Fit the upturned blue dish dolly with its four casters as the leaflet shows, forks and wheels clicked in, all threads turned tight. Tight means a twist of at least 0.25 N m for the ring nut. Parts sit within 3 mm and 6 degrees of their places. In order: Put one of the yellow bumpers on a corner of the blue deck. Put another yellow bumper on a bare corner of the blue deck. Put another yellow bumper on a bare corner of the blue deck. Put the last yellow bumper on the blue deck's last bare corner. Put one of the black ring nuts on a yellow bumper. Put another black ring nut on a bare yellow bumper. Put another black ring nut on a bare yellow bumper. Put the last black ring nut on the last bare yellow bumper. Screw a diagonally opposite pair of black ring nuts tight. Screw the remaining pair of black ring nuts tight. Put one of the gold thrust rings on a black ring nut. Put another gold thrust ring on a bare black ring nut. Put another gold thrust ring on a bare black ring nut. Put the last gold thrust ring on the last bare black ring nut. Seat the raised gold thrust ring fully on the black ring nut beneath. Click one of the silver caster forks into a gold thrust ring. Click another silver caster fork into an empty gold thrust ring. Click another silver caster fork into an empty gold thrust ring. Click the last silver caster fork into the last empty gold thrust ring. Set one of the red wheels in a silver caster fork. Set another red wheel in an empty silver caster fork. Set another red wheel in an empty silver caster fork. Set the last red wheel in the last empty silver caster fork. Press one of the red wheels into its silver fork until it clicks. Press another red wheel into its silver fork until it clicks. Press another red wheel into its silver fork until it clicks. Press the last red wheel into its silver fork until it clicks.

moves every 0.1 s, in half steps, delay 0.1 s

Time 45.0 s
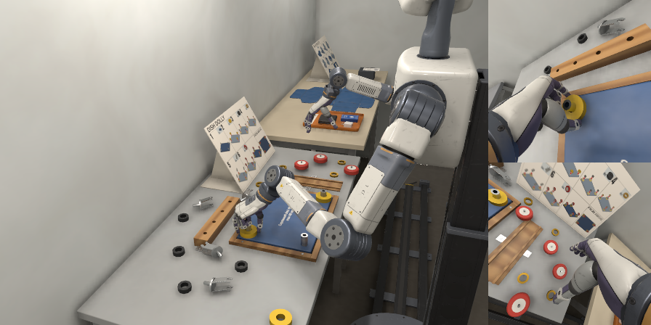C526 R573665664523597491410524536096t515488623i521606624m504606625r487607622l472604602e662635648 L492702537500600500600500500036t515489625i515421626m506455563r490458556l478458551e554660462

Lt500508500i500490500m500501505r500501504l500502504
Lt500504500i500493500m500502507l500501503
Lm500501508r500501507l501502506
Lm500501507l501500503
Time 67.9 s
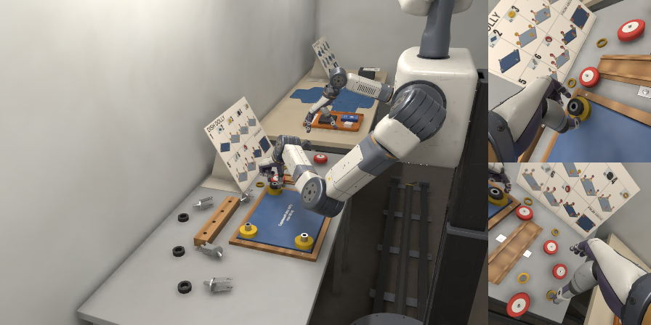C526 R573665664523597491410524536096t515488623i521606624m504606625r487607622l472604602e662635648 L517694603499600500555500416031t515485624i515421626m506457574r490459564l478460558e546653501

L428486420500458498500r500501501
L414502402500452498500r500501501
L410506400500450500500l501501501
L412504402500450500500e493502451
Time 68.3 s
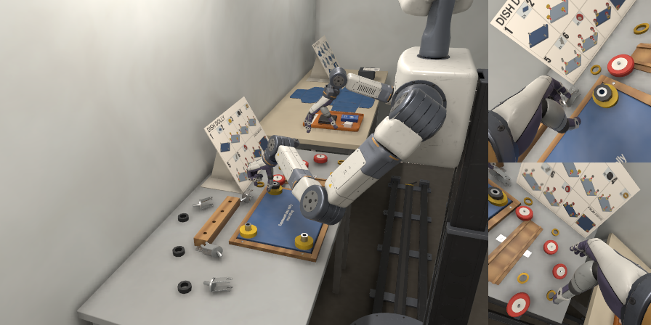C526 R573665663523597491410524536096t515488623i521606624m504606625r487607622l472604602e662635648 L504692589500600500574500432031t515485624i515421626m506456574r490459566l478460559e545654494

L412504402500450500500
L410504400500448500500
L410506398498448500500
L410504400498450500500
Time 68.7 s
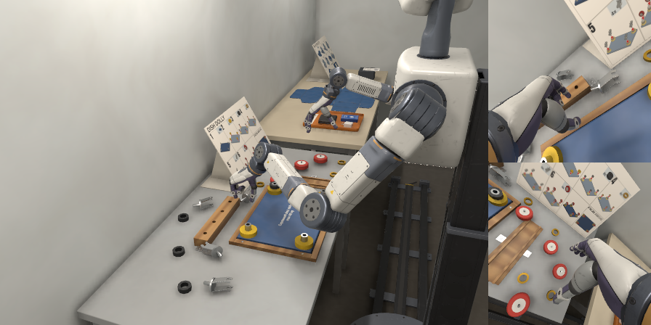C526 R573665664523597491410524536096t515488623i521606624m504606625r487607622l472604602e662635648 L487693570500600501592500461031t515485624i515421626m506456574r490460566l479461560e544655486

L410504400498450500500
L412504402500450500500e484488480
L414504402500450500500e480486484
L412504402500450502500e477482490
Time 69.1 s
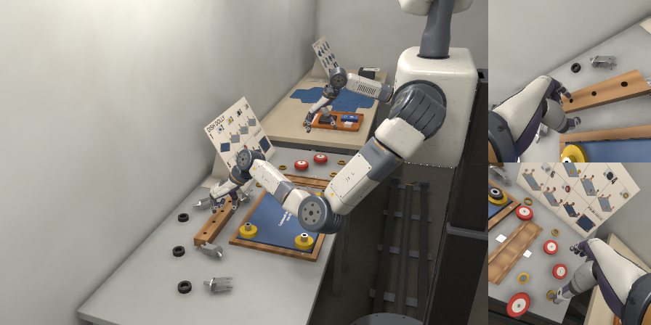C526 R573665664523597491410524536096t515488623i521606624m504606625r487607622l472604602e662635648 L468694549501600501600499497031t515485624i515421626m506456574r490460566l479461560e541653480

L410504400498450500500
L410502402498450500500
L413504404500450500500
L421504411500454502500
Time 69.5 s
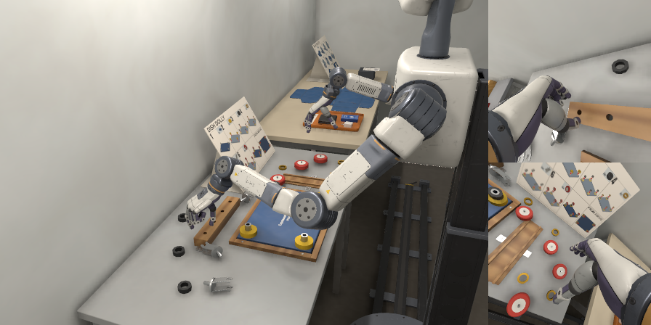C526 R573665664523597491410524536096t515488623i521606624m504606625r487607622l472604602e662635648 L451694530501600501595499530031t515485624i515421626m506456574r490460566l479461560e536648481

L433502425500462502500
L448500440498470502500
L460502456498478500500
L478502476498488500500
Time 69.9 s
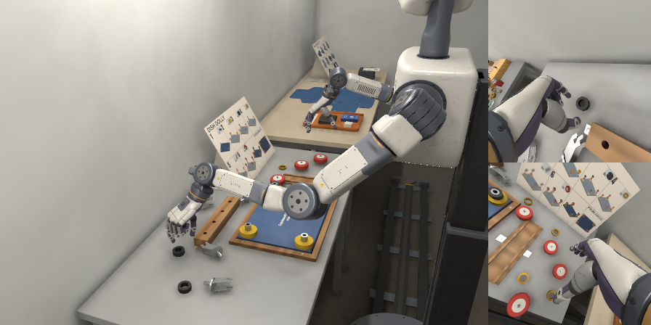C526 R573665663523597491410524536096t515488623i521606624m504606625r487607622l472604602e662635648 L440695519500600501587499549031t515485624i515421626m506456574r490460566l479461560e532644483

hold
L500500500
hold
hold
L495510506500510500500
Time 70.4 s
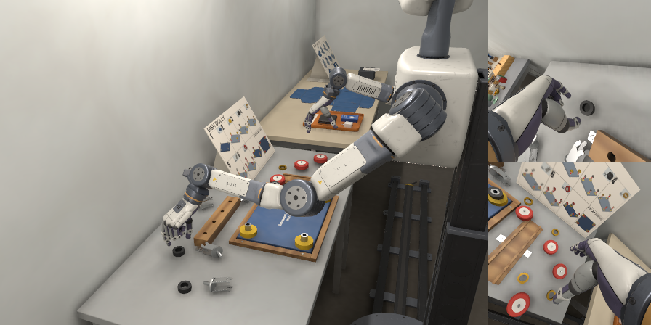C526 R573665663523597491410524536096t515488623i521606624m504606625r487607622l472604602e662635648 L438695517500600500586500552031t515485624i515421626m506456574r490460566l479461560e530642484

L493522511500522500500
L490530515500530502500
L493532513500530502500
L495536510502522502500
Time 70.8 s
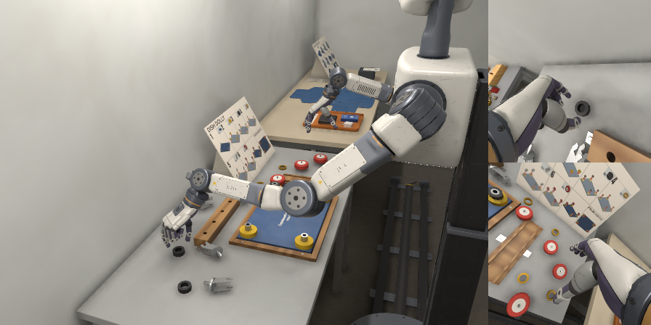C526 R573665664523597491410524536096t515488623i521606624m504606625r487607622l472604602e662635648 L437700519500600500593500537031t515485624i515421626m506456574r490460566l479461560e530643484

L497540506500512500500
L500536502500506500500
L500526502
L500514500
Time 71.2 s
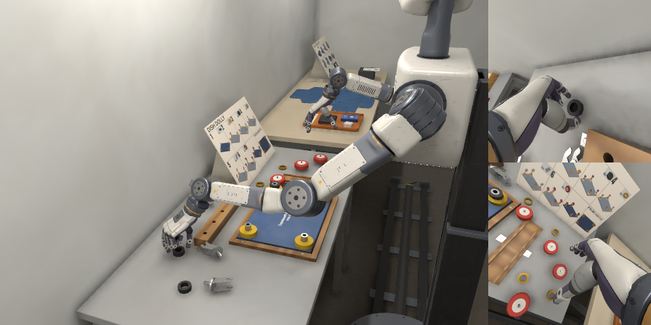C526 R573665664523597491410524536096t515488623i521606624m504606625r487607622l472604602e662635648 L437706520500600500595500531031t515485624i515421626m506456574r490460566l479461560e531643485

hold
hold
hold
Lt500488500i500512500
hold
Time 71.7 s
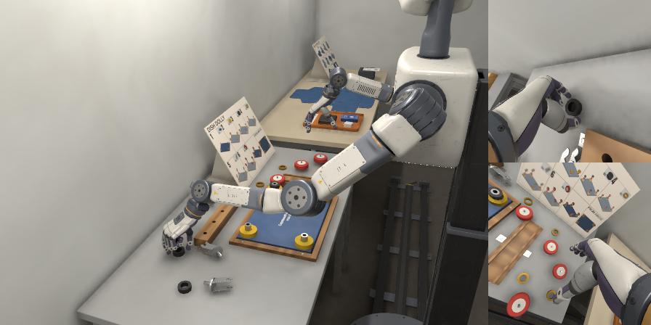C526 R573665664523597491410524536096t515488623i521606624m504606625r487607622l472604602e662635648 L437707520500600500595500531031t515485624i515422626m506456574r490460566l479461560e531643485

Lt500489500i500511500
Lt501497499i501505499
Lt501490498i502512497m500500497r500500497l500500498
Lt502483495i503518494
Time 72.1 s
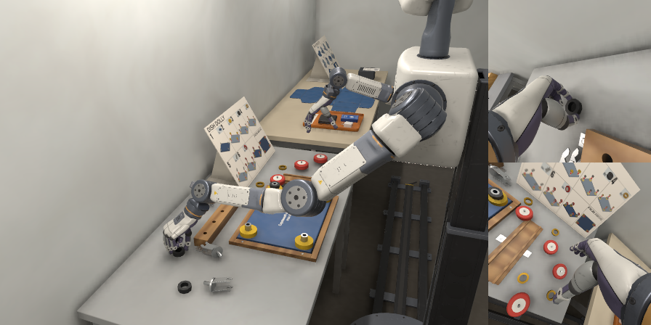C526 R573665664523597491410524536096t515488623i521606624m504606625r487607622l472604602e662635648 L437707520500600500595500531020t515478624i515430626m506456573r490460566l479461559e531643485

Lt501482495i502517495m500500497r500500497l501500497
Lt501480495i502518495m500500497r500500497l501499497
Lm500500497r500500497
Lm500500497r500500497l500500498
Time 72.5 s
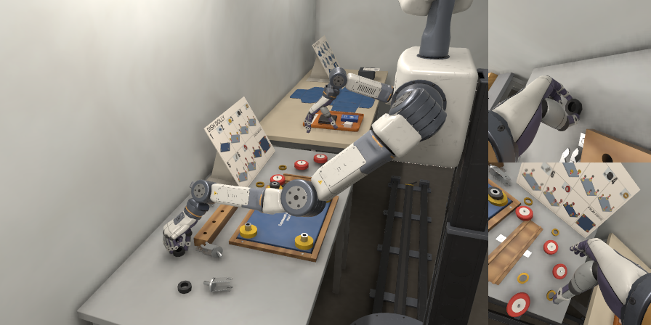C526 R573665664523597491410524536096t515488623i521606624m504606625r487607622l472604602e662635648 L437707520500600500595500531018t515477624i516431625m507456569r490460561l479460556e531643485

Lm500500497r500500497l500500498
L500494500
L504468500500502500500t502481495i502519495m500500497r500499497l500499498
L516442504500506500500e504508460
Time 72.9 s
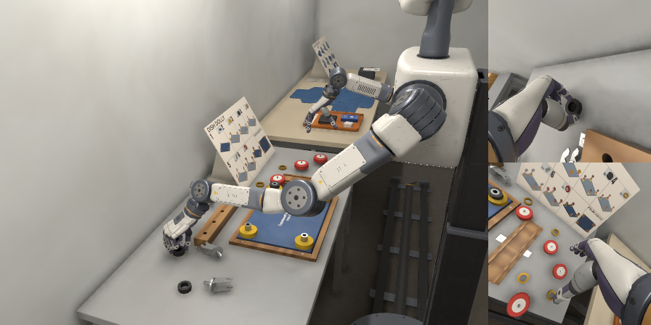C526 R573665664523597491410524536096t515488623i521606624m504606625r487607622l472604602e662635648 L437706520500600500595500531018t515477624i516430625m507456566r490460559l479460554e531643485

L551438513500522500500
L590450524500540500500m500499498r499499499l500499498
L619466531500552498500
L629468534500556498500
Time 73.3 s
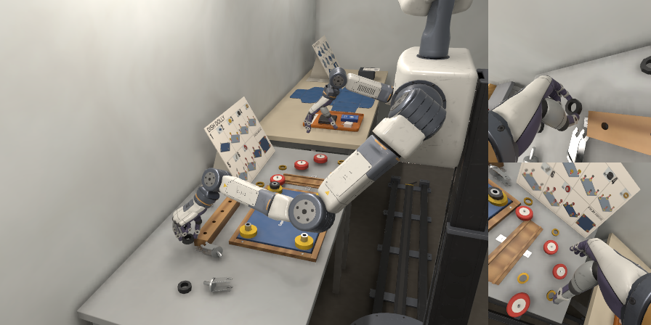C526 R573665664523597491410524536096t515488623i521606624m504606625r487607622l472604602e662635648 L448696523499600500599501515019t515477624i515430625m507456564r490459557l478459552e535648474

L631472534500558498500r500499499
L627472533500558500500
L617476530500554498500e533500433
L604478529502546498500e524494444
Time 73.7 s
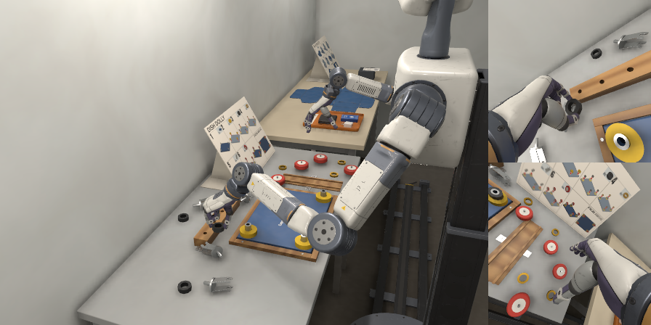C526 R573665664523597491410524536096t515488623i521606624m504606625r487607622l472604602e662635648 L472690529499600500598501478019t515477624i515430625m507455563r490458556l478459551e545653458

L582482523502536498500
L562488519500528498500
L533494510500516498500
L514498503
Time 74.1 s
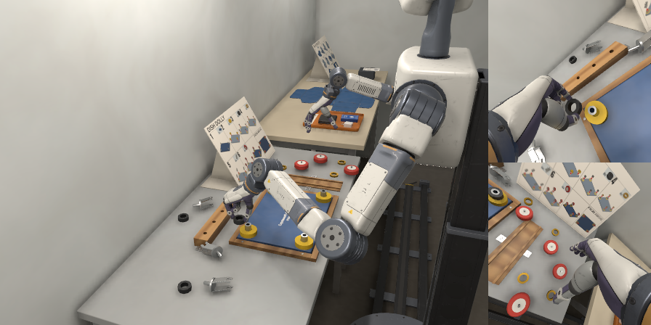C526 R573665663523597491410524536096t515488623i521606624m504606625r487607622l472604602e662635648 L487687533499600500590501456019t515477624i515430625m507455563r490458556l478459551e549652450

hold
hold
hold
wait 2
L513516513
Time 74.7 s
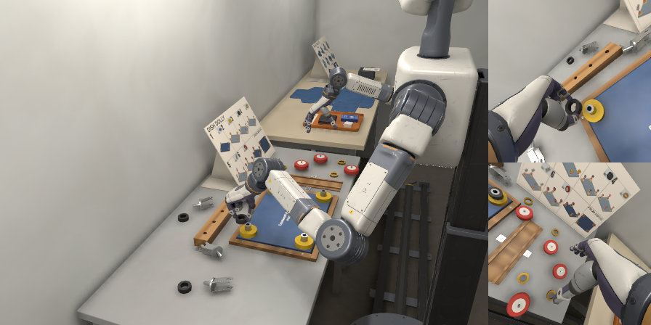C526 R573665663523597491410524536096t515488623i521606624m504606625r487607622l472604602e662635648 L488687533500600501589500455019t515477624i515430625m507455563r490458556l478459551e549652449

L524528523
L529534527
L520522520
L513514511
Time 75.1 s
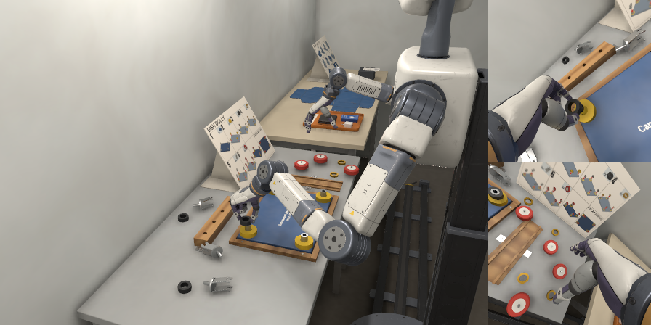C526 R573665664523597491410524536096t515488623i521606624m504606625r487607622l472604602e662635648 L492692537500600501589500455019t515477624i515430625m507455563r490458556l478459551e551655452

hold
hold
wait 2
L500504500
L498508498
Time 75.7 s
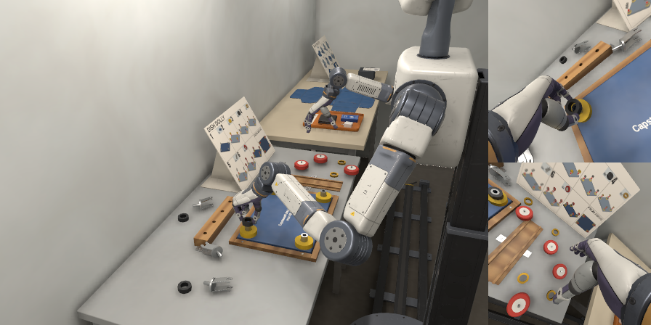C526 R573665664523597491410524536096t515488623i521606624m504606625r487607622l472604602e662635648 L493692538500600501589500455019t515477624i515430625m507455563r490458556l478459551e552655452

L500512498
L500512498
L500512500
L500512500
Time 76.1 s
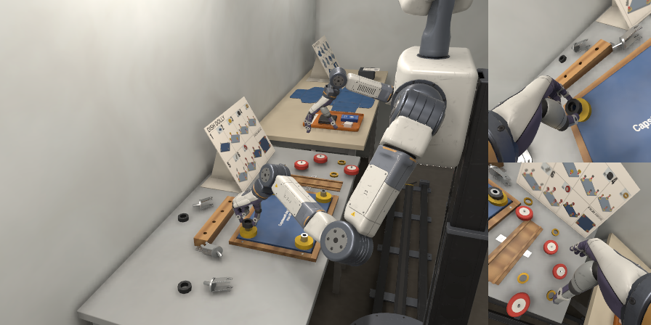C526 R573665663523597491410524536096t515488623i521606624m504606625r487607622l472604602e662635648 L493694537500600500589500455019t515477624i515430625m507455563r490458556l478459551e552655452

L500512500
L500510500
L500508500
hold
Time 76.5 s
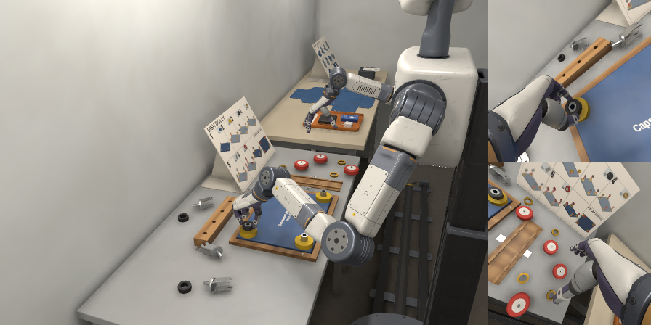C526 R573665664523597491410524536096t515488623i521606624m504606625r487607622l472604602e662635648 L493696537500600501589500455019t515477624i515430625m507455563r490458556l478459551e553656452

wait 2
Lt501490498i501510498
Lt500501500i500501500
Lt500502500i500498500
Lt500504500i500496500
Lt500507500i500492500m500501503r500501502l500501501
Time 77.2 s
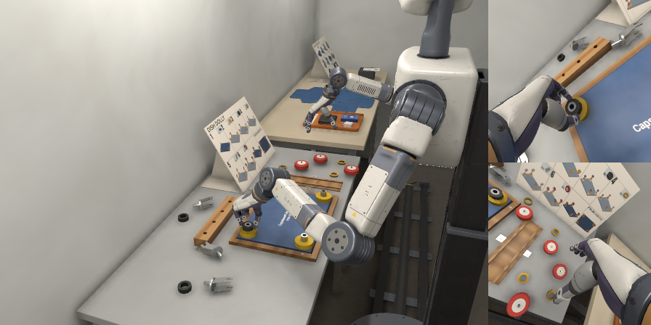C526 R573665664523597491410524536096t515488623i521606624m504606625r487607622l472604602e662635648 L493697537500600501589500455022t515479624i515428626m507455563r490458556l478459551e553656452

Lt500507500m500500506r500503503l501503503
Lt500504500m500500506r500502506l501502505
Li500499500m500500506
Lm500501505r500500503
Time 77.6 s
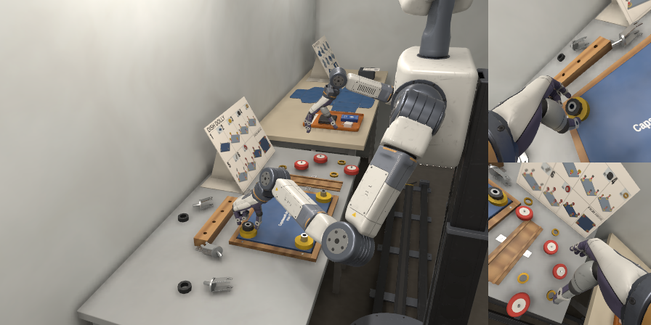C526 R573665664523597491410524536096t515488623i521606624m504606625r487607622l472604602e662635648 L493697537500600501589500455032t515485624i515421626m507456569r490460561l479461555e553656452

Lm500501504r500500502l500500502
L496488496500498500500m500500503r500500502
L491466487500492500500r500500502l500500502
L475460465500474500500r500500502
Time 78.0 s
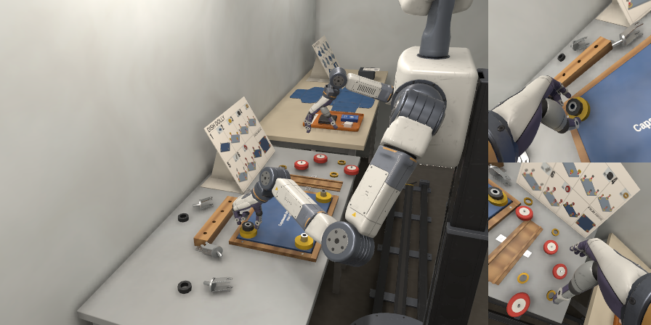C526 R573665664523597491410524536096t515488623i521606624m504606625r487607622l472604602e662635648 L492696537500600501590500456031t515485624i515421626m507457574r490460563l478461557e553656452

L455476435500450500500r500500502l500500502
L437498411500432500500
L430506400500426500500e504506504
L430506398498424500500e495502510
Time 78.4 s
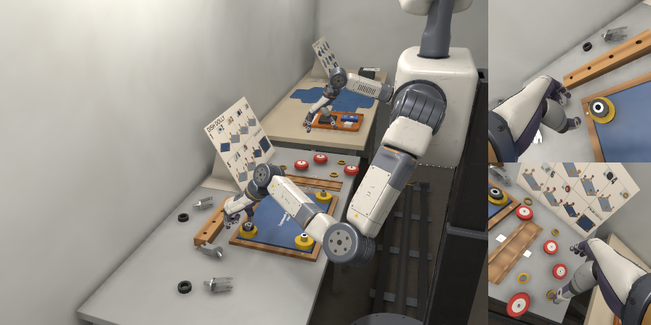C526 R573665664523597491410524536096t515488623i521606624m504606625r487607622l472604602e662635648 L483692524500600501599500488031t515485624i515421626m507456574r490460566l478461559e554656452

L428506398498424500500
L428506400498424500500
L428506398498424500500
L430504400498424502500
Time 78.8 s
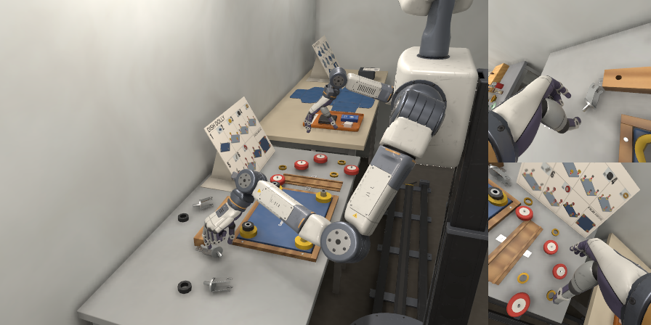C526 R573665663523597491410524536096t515488623i521606624m504606625r487607622l472604602e662635648 L470693505500600501593500537031t515485624i515421626m507456574r490460566l478461559e552656454

L430504400498424502500
L435504409500430500500e454478535
L442504420500438500500e451474531
L453502435498450500500
